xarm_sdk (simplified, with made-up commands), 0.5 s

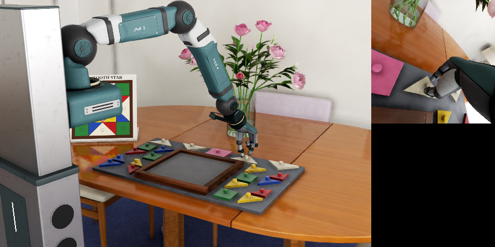R 693 -115 745, -1 0 -100, 98 -19 0, 11, tips 15 28 125, 15 65 125, 6 44 74. Base. Camera -628 -1034 1338, 70 65 -29, 68 -73 -1
arm.set_servo_cartesian([693.1, -114.7, 745.5, -179.8, 0.3, 78.8])
arm.set_gripper_position(94)
arm.move_thumb(15.3, 28.5, 124.8)
arm.move_index(15.4, 64.7, 125.3)
arm.move_middle(6.5, 43.5, 74.4)
base.move(0.0, 0.0, 0.0)

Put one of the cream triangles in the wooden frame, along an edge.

arm.set_servo_cartesian([692.9, -115.1, 729.0, -179.9, 0.3, 78.8])
arm.set_gripper_position(96)
arm.move_thumb(15.4, 28.0, 124.5)
arm.move_index(15.3, 65.1, 125.4)
arm.move_middle(6.4, 43.4, 74.6)
base.move(0.3, 0.0, 0.0)
